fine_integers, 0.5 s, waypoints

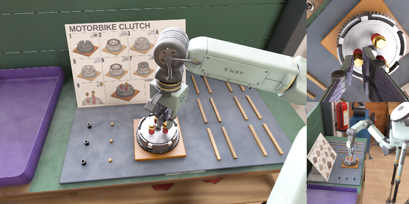R 595 105 117, 0 0 -100, 68 74 0, 13. Camera 225 178 590, 69 -7 -72, -10 -100 0
59492,10518,11670,-11423,-29252,-17,1299

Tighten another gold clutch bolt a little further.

59464,10529,11664,-25025,-18966,-1,0
